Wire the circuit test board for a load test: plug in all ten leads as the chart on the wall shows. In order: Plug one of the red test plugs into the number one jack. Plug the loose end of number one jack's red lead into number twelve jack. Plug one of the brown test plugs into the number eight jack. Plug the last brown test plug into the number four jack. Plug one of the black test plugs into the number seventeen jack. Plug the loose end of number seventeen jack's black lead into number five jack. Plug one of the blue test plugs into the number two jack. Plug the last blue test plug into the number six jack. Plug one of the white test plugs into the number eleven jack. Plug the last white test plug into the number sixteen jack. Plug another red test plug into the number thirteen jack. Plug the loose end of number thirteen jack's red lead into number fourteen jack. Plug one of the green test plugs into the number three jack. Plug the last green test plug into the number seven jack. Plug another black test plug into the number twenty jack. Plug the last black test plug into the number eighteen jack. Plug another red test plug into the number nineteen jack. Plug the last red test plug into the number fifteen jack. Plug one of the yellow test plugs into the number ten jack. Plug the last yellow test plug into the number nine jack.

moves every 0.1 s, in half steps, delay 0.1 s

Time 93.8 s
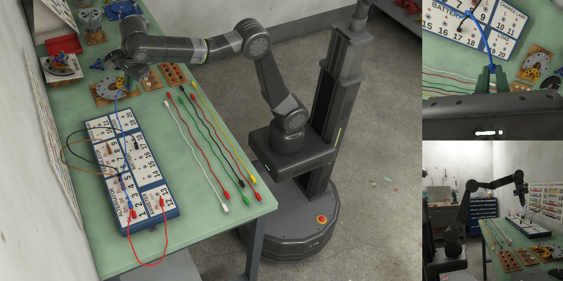C548 R428724512473596503428478565011e532688529

R449444411451528535500
R450444411451528535500
R453446410454528534500
R456456409459524532500
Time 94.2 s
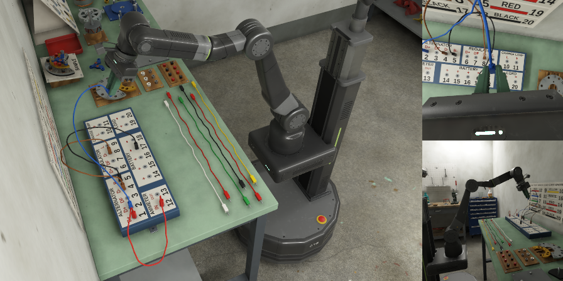C548 R416712493448583478449490585011e534687527

R464490406472516522500
R477532410483510512500
R500576436
R525606470498500504500
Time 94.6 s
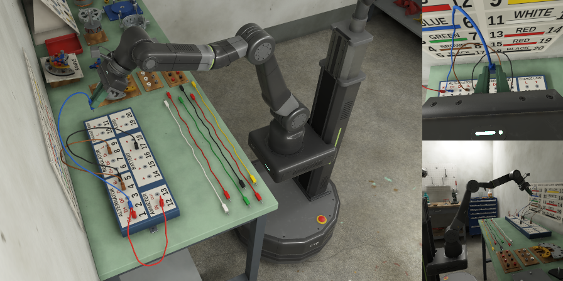C548 R409713473435570471460500591011e534688522

R534618489
R532622493
R522624495
R515622500
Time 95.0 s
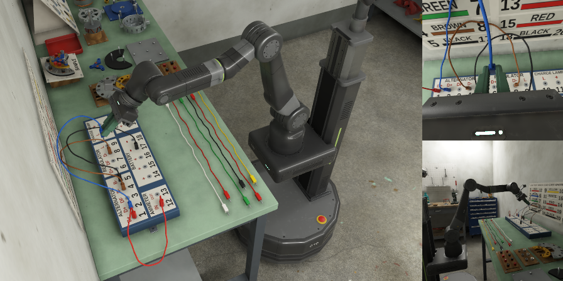C548 R415739470434569471459500591011e538686522

R512614503
R508602502
R505576502
R504550502
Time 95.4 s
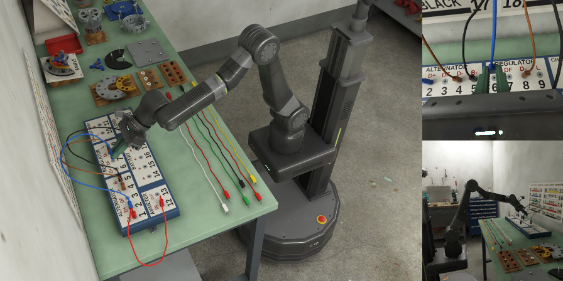C548 R417764470434569471459500591011e535689520

R502526501
R500512500
R501508503
R501508503
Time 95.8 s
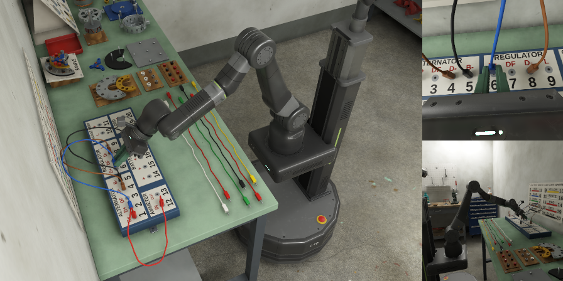C548 R417769470434569471459500591011e533690519

hold
hold
hold
R500508500501500498500
R500516500
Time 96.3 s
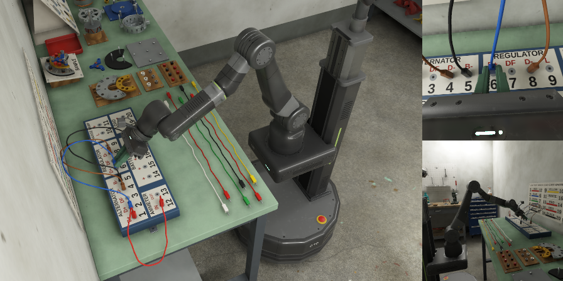C548 R417770470434569471459500591011e533690519

R498518499
R498518499501500498500
R496524498
R496526498
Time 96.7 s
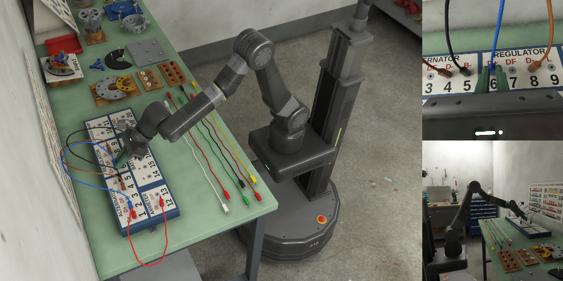C548 R417773470435570471459500591011e531691518

hold
hold
R500510500501500498500
R502500501500500500510
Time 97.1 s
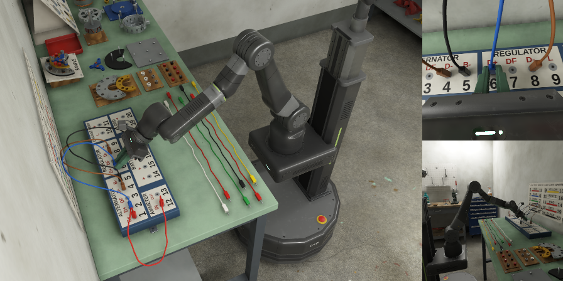C548 R417773470434569471459500591011e532691518

R502498501500500500508
hold
R502498501
hold
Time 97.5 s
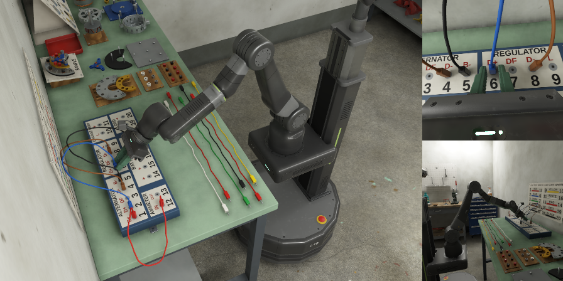C548 R417773470434569471459500591019e532690518

hold
R505492502
R524470511
R543446522
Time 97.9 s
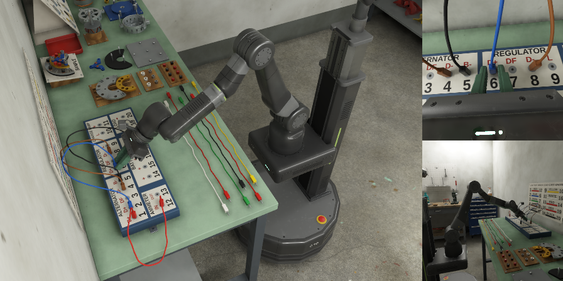C548 R419771471434569471459500591019e534689520

R560426536505496498500
R568424549514488493500
R562438557526480490500
R550456560539472487500
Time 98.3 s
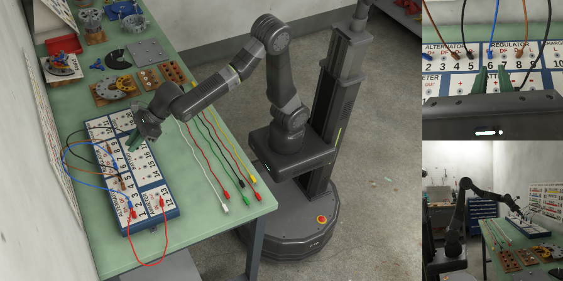C548 R433755481439575473451492587019e549682529

R540474562544468485500
R534482566545466483500
R530488569545466483500
R529494572545468483500
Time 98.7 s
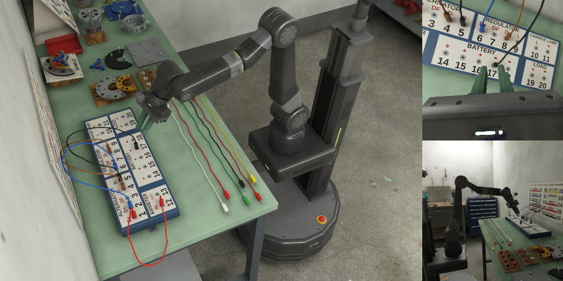C548 R440751495454588487430473566019e552680533

R527496572544468485500
R525496571544468485500
R525496571545468483500
R526496569545468483500
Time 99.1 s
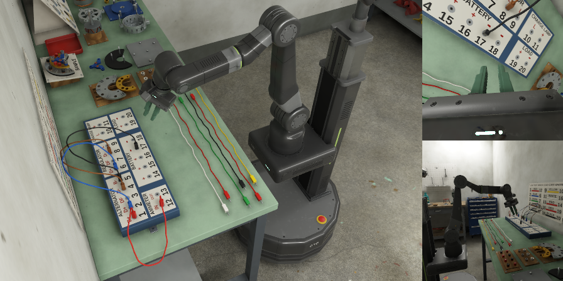C548 R446750510466594507413465536019e553680534

R526498569544468485500
R527500567544468485500
R525502566544468485500
R526506564544468485500
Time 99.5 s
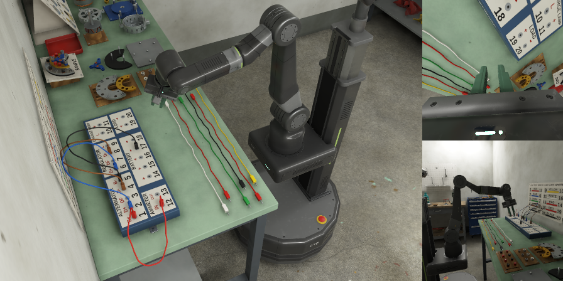C548 R451750525472591531405470501019e554680535

R526514563544468485500
R524524559544468485500
R522534554544468485500
R519546550542468486500
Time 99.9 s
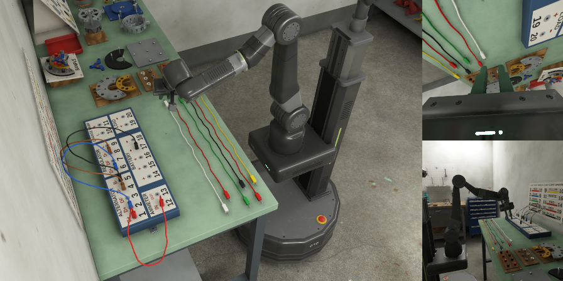C548 R457755538471580553406486470019e555680536

R515566549534474489500
R513580548526482492500
R508574536513490495500
R502558521
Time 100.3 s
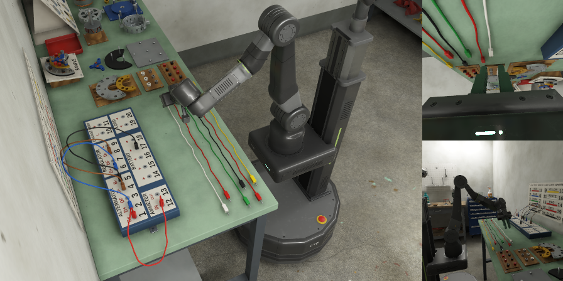C548 R459771548468571563411500455019e551681534

R498532508500500500500
hold
hold
hold
R490506522500504500500
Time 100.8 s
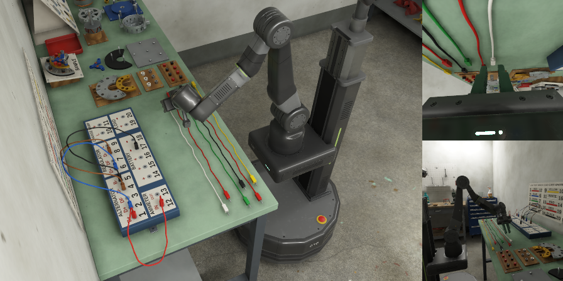C548 R459775549468571563411500455019e548681534

R481514542500506500500
R475522550500508500500
R478528547500508500500
R486530531
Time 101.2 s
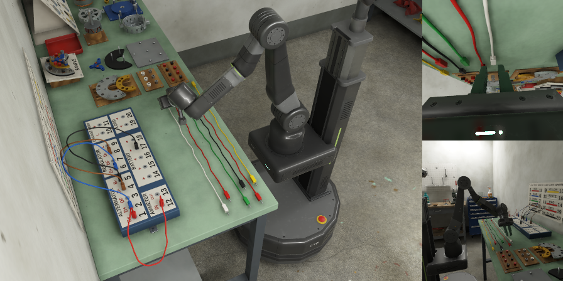C548 R454779557471571564409500459019e541683535

R493526515
R500518504
R502510501
hold
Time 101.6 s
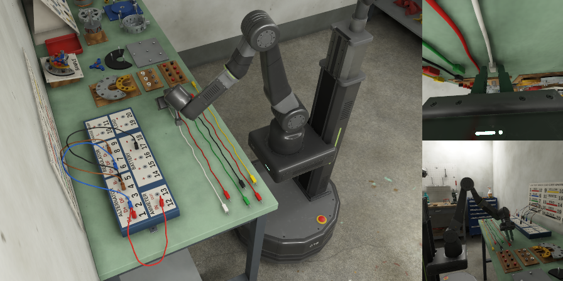C548 R453784561472571565408500460019e538685534

hold
R502498501499502502481
hold
R502498501500500500500
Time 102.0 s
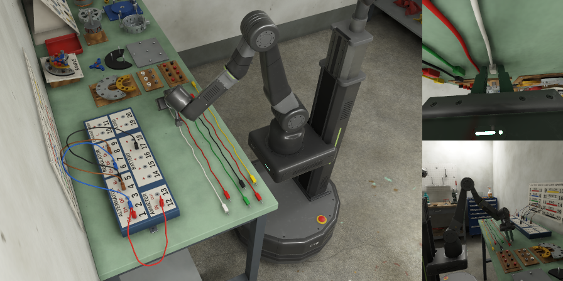C548 R453785561472571565408500461019e538685534

hold
hold
hold
hold
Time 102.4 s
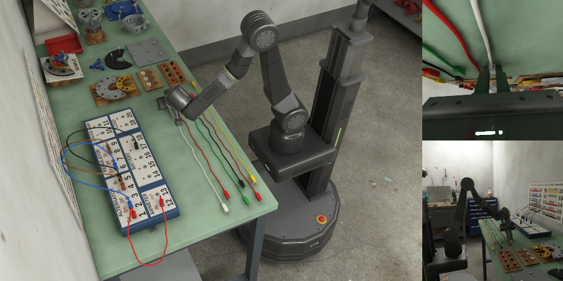C548 R453785561472571565408500460011e538685534

hold
R499464497
R495426496497502501500
R487404490487510505500
R477398483474520510500
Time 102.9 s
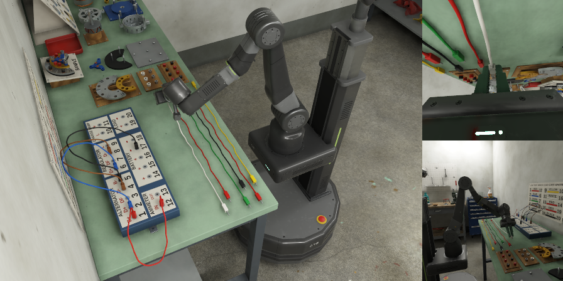C548 R451771559473573562407497463011e544682536

R470404480465526515500
R466418478459530517500
R460430473458532516500
R451442469458532516500
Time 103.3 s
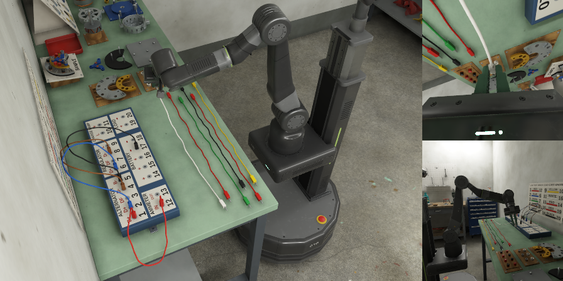C548 R443753554476586544403478489011e546681538

R442456463457532518500
R439468459457532518500
R439480461457532518500
R439488461457532518500
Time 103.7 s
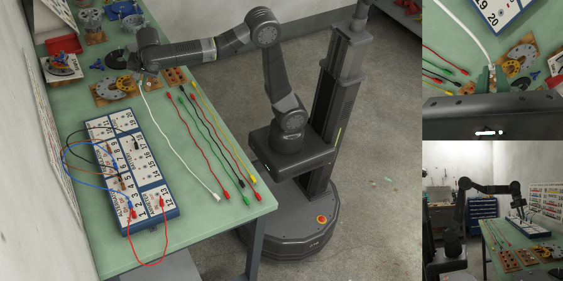C548 R430746546472594521408468522011e538684538

R439490461457532518500
R439492461457532518500
R440492462457532518500
R442490463457530518500
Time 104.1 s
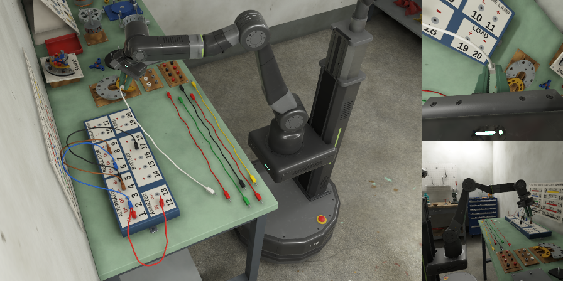C548 R416744537462593498422469554011e531687538

R444492463457530518500
R444494463456532519500
R444500463457532518500
R448510465457532518500
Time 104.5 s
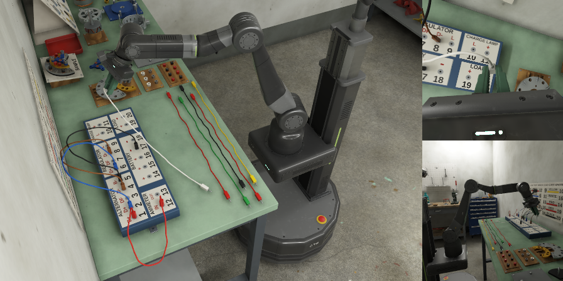C548 R403743529448583479441482579011e526689539

R452538469459530518500
R463566474464528516500
R478588486478518510500
R494592493491506505500
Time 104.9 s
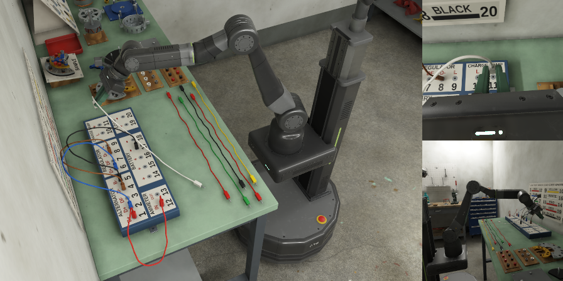C548 R394756523435570471459499591011e522691538

R503572499
R504548502500500500500
R504526500
R503514499
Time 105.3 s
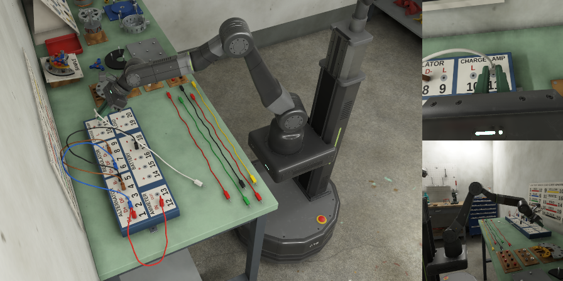C548 R394769523434569471459500591011e519693538

R503508499
R502508501501500498500
hold
hold
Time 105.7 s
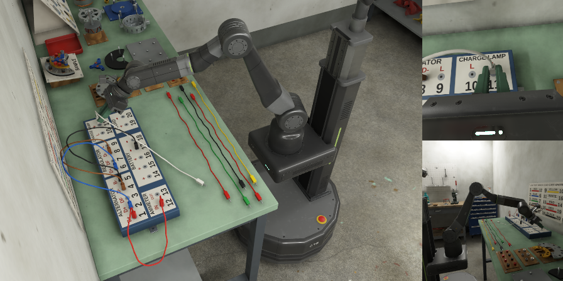C548 R394770523434570471459500591011e519694538

R502508501
R500516500
R498520499
R498520499501500498500
